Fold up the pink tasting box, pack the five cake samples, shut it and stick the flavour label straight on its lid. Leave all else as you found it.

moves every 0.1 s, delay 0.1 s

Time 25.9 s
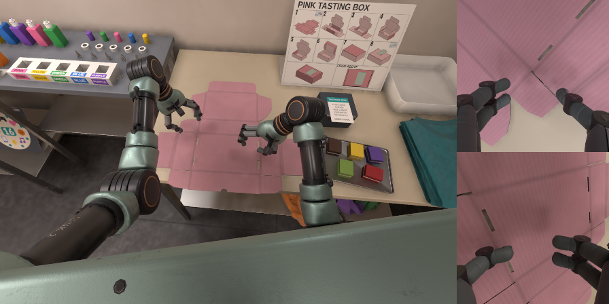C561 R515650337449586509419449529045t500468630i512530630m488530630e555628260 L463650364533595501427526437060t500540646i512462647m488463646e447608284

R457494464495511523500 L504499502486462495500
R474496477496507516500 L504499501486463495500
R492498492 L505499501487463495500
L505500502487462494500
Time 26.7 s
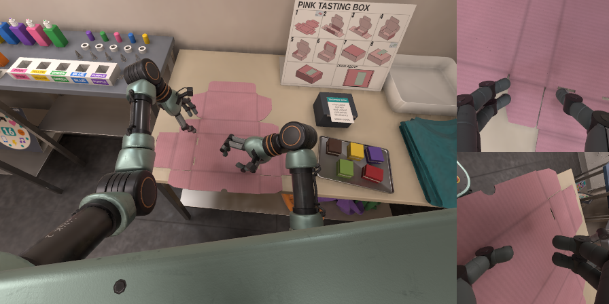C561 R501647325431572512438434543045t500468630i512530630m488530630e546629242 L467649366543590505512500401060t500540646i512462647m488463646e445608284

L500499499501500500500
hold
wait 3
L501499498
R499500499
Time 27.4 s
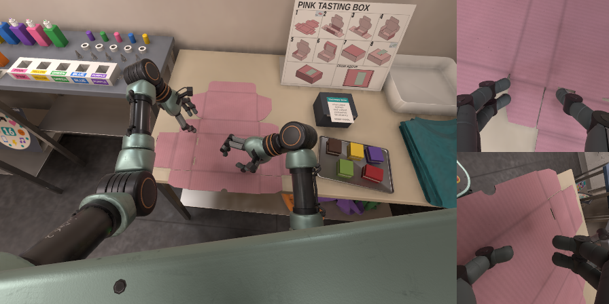C561 R501647325431572512438434542045t500468630i512530630m488530630e546629243 L466649366543590506512500401060t500540646i512462647m488463646e445609284

L501498498
hold
hold
hold
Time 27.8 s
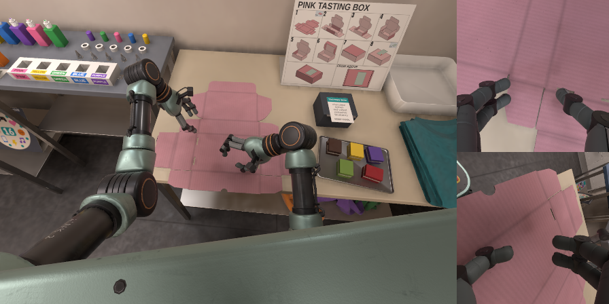C561 R500648325431572512438434542045t500468630i512530630m488530630e546629242 L467649366543590506512500401060t500540646i512462647m488463646e446609283

R500497500 L500498499
R500492500e501493501 L500492499e499492501
R500484499e501484501 L500484499e499483501
R500477498e501478501 L500476499e499477501
R500472498e500478502 L500472498e500476502
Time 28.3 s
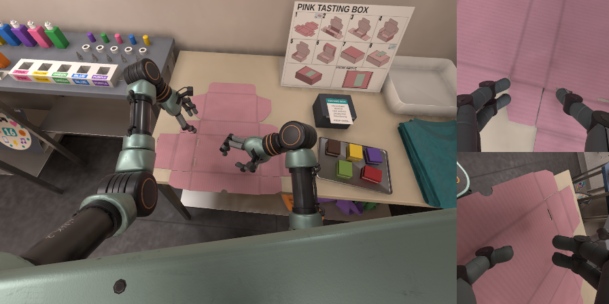C561 R500647325431572512438434543045t500468630i512530630m488530630e546629242 L467649365543590506512500401060t500540646i512462647m488463646e446609283

R500473499e500478503 L500473499e500477502
R500476500e501479502 L500476499e499477502
R500477500e501478501 L500477499e499477501
R500478499e501478501 L500477499e499477501
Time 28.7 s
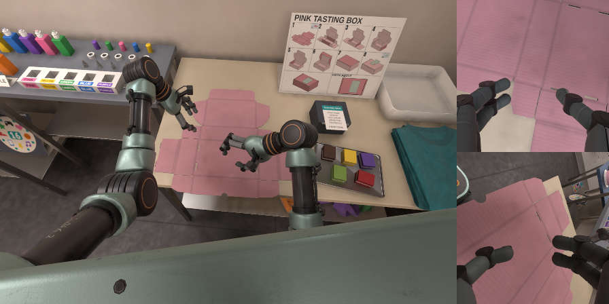C561 R501646326431572512438434542045t500468630i512530630m488530630e546629243 L467648365543590506512500401060t500540646i512462647m488463646e446609284

R500479498e501479500 L500478499e499478501
R500479498e501479500 L500479499e499478501
R500482499e502479500 L500482499e499478501
R500489499e502484499 L500489499e499483500
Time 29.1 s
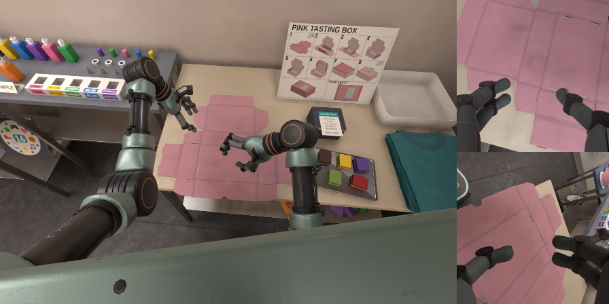C561 R501646325431572512438434542045t500468630i512530630m488530630e546629243 L467648365543590506512500401060t500540646i512462647m488463646e446609284

hold
hold
R500499500
hold
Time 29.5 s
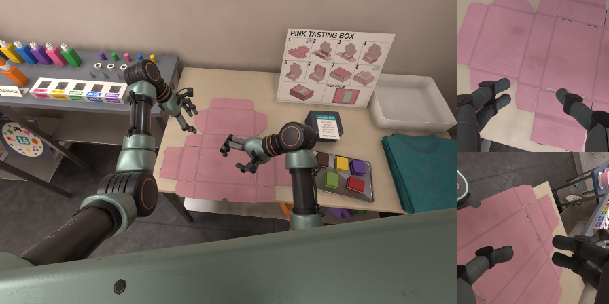C561 R501648325431572512438434542045t500468630i512530630m488530630e546629242 L467650365543590506512500401060t500540646i512462647m488463646e445609283

hold
B496502495
B486508482
B472517465
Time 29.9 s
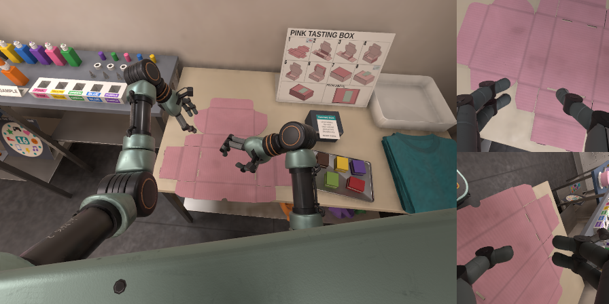C561 R501648325431572512438434543045t500468630i512530630m488530630e546629242 L467649365543590506512500401060t500540646i512462647m488463646e445609283

B461525451
B458527447
B462525452
B471518463
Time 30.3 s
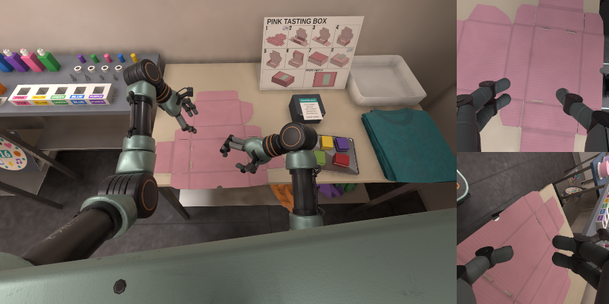C561 R500647325431571512438433542045t500468630i512530630m488530630e545629242 L467649365543590506512501401060t500540646i512462647m488463646e445609283

B485509480
hold
hold
hold
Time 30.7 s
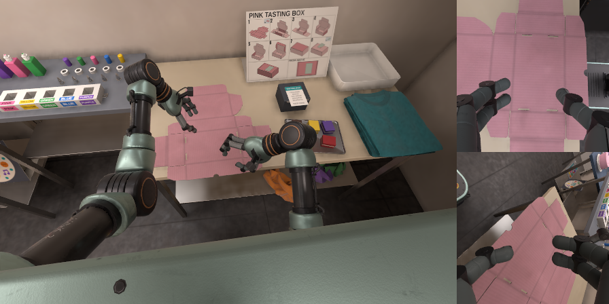C560 R501647327431572512438434542045t500468630i512530630m488530630e547629244 L467649366543590506512501401060t500540646i512462647m488463646e446609285

hold
hold
hold
L500499499
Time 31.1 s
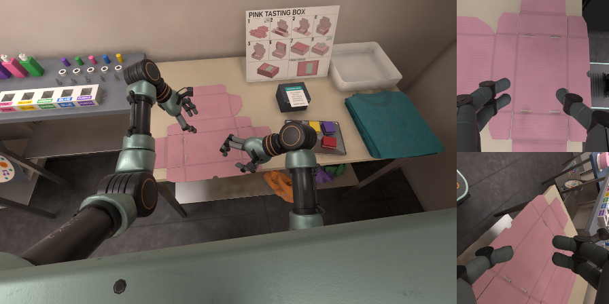C561 R501648325431572512438434542045t500468630i512530630m488530630e546629242 L467649365543590506512500401060t500540646i512462647m488463646e445609283

hold
hold
hold
R499516498500500499500 L504513499t500495500i500505500m500505500
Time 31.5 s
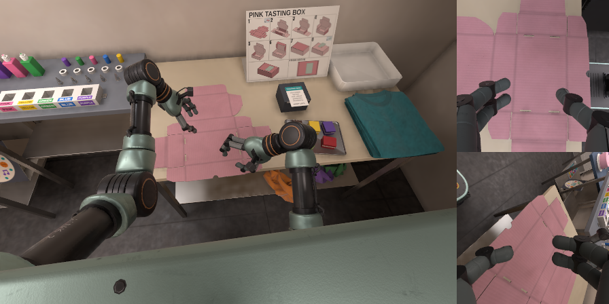C561 R501648326431572512438434543045t500468630i512530630m488530630e546629242 L467649365543590506512500401060t500540646i512462647m488463646e445609283

R499535499501500498500 L508528501
R499544500501500498500 L510536502t500495500i500505500m500505500
R499542501500500498500 L509534503t500495500i500505500m500505500
R499544500500500497500 L510536502t500494500i500505500m500505500
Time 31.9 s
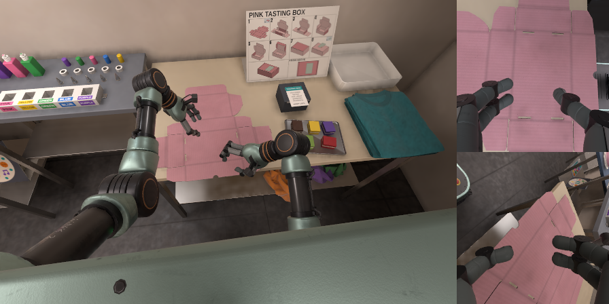C561 R500659326433573512437435542045t500468630i512530630m488530630e546629241 L469659366543590505512500401052t500536646i512466647m488467647e446609284

R499539500501500497500 L509532502t500494500i500505500m500505500
R500524499 L506520500t500494500i500505500m500505500
R500508499 Lt500494500i500505500m500505500
R500500499 L500499499t500494500i500505500m500505500
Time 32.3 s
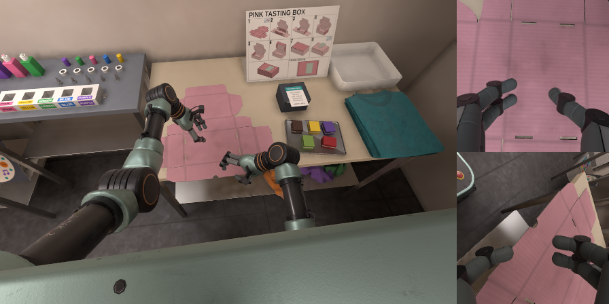C561 R500675326435575512435437542045t500468630i512530630m488530630e547629240 L473672367543590505512500401040t500529646i512472647m488472647e447607285

Lt500494500i500505500m500505500
Lt500494500i500505500m500505500
Lt500494500i500505500m500505500
Lt500494500i500505500m500505500
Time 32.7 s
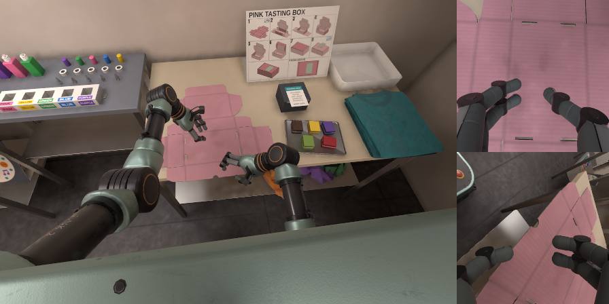C561 R500675326435575512435437542045t500468630i512530630m488530630e547629240 L473672367543590506512500401027t500522646i512477647m488478647e447607285

R499498500 L499498499t500494500i500505500m500505500
Lt500494500i500505500m500505500
Lt500494500i500505500m500505500
L500499499t500494500i500505500m500505500
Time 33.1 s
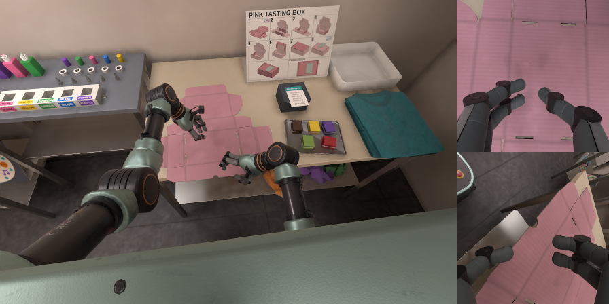C561 R500675327435575512435437542045t500468630i512530630m488530630e546629240 L473672368543590506512500401015t500515646i512483647m488483647e447607285

Lt500494500i500505500m500505500
Lt500494500i500505500m500505500
L500499499i500505500m500505500
L501503499i500505500m500505500
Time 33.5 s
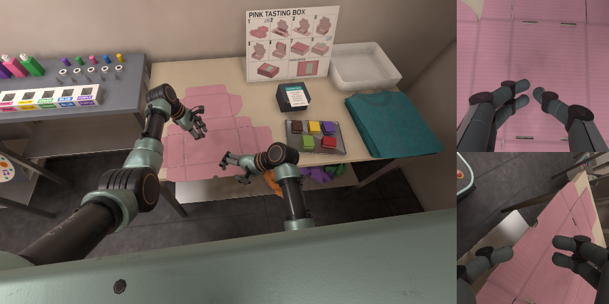C561 R500675327435575512435437542045t500468630i512530630m488530630e546629240 L473672368543590506512500401002t500508646i512489647m488489647e447607285

L503514499i500505500m500505500
L505522499t500497498i500502499m500501499
L504520498t500490495i500507497m500507497
L502515499t500481489i500514493m500514493
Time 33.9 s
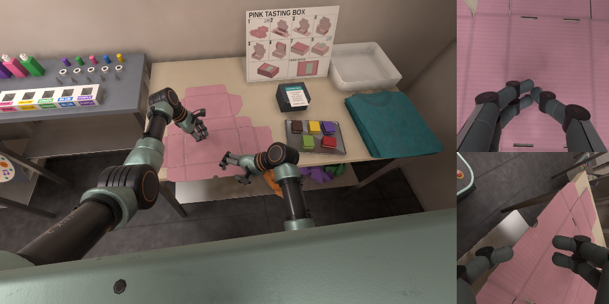C561 R500675327435575512435437542045t500468630i512530630m488530630e546629240 L474678368543590505512500401000t500505646i512494647m488494647e446605287

L501512498t500474483i500521489m500521489
L500508499
hold
L499505496499500500500t500479485m500516492
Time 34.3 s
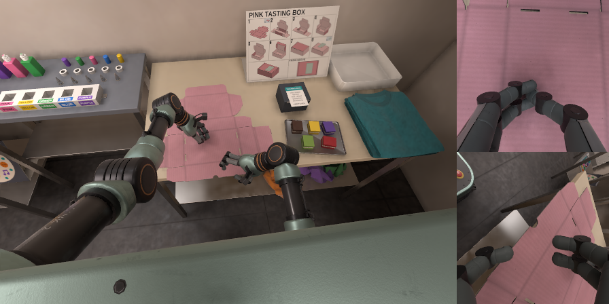C561 R500675327435575512435437542045t500468630i512530630m488530630e546629240 L474682369543590506512501401000t500499643i512497645m488498644e446603290

Li500517490
Lm500516492
L499506495i500517490
L499508495
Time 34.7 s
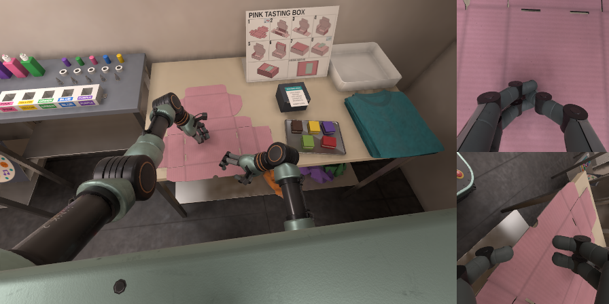C560 R500675327435575512435437542045t500468630i512530630m488530630e546629241 L474682369543590506512501401000t500499642i512498645m488498643e446602290

L499510495
Lt500480486
hold
L499509493
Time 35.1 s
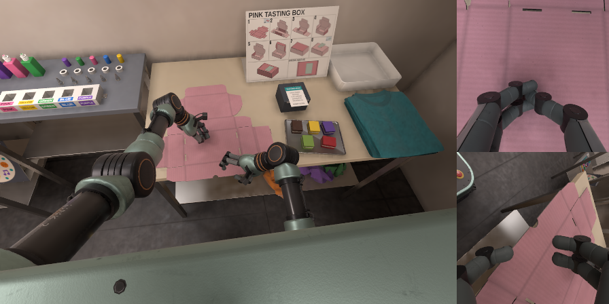C560 R499675327435575512435437542045t500468630i512530630m488530630e546629241 L474682370543590507512501401000t500498642i512498644m488500642e445601292

Lm500513494
hold
R499505500
R498519501500500501500 L499511492
R497528504 L499513492
R497527508 L499515492
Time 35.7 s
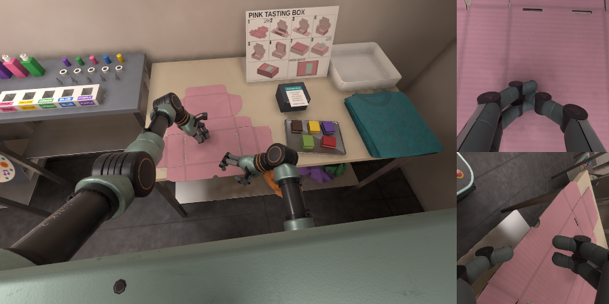C560 R499679327435575512435436542045t500468630i512530630m488530630e547629241 L474683370543590507512502401000t500498642i512498644m488501641e445600292

R497516511500500501500 L498516492
R498502511 L498517491t500481487m500511497
R499491510498502500500 L498518489e496486512
R500484509493506500500 L497518487e496486511
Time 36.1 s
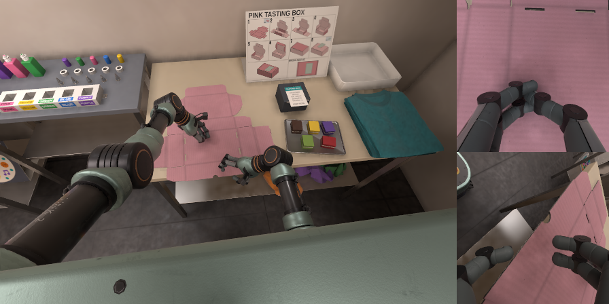C560 R498686331433574512436435542045t500468630i512530630m488530630e547629247 L474683371543590507512502401000t500497641i512498644m488504638e444596296

R500480512487512501500 L497519487m500508499e497494505
R501479517481517501500t500502499 Le498504498
R502482521477521501500
R502484525475523501500t500505498 L497519486
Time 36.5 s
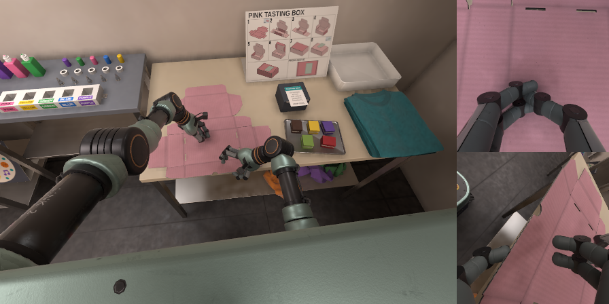C560 R498679336434575509445444561048t500465631i512530630m488530630e547629252 L474683372543590507512502401000t500496641i512498644m488504638e444590301

R502487526475524501500
R502491527475523501500t500506497 Le499511493
R502494528477521501500t500506497
R501496530482516501500t500507497
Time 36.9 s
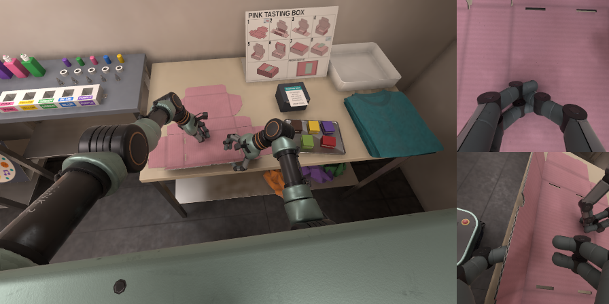C560 R499675344435576504472471591048t500466630i512530630m488530630e548627264 L474684372543590507512502401000t500496640i512498644m488504638e444589301

R499499530488510500500t500506498
R498503528493504500500t500506499
R497506527496501501500
R497509525498500501500
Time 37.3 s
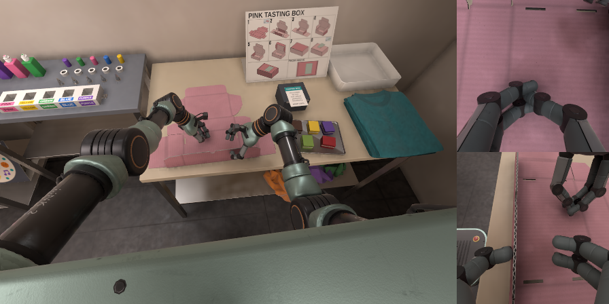C560 R499674355434575499488490599045t500468629i512530630m488530630e549623278 L474684372543590507512502401000t500496640i512498644m488504638e444590300

R498511520t500505499
R498514512
R499515506
R500516505
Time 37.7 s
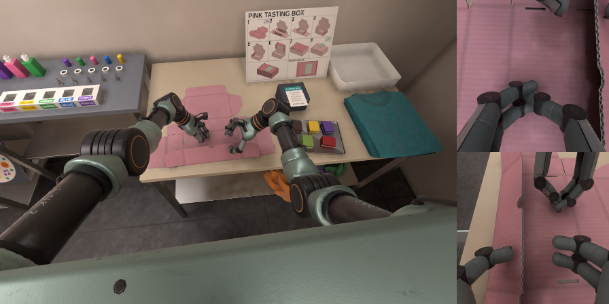C560 R498678362433574497488492599045t500468628i512530630m488530630e549618288 L474684372543590508512502401000t500496640i512498644m488504638e444590300

R501517505t500505502
hold
R502513504501500499500t500504504
Rt500504505
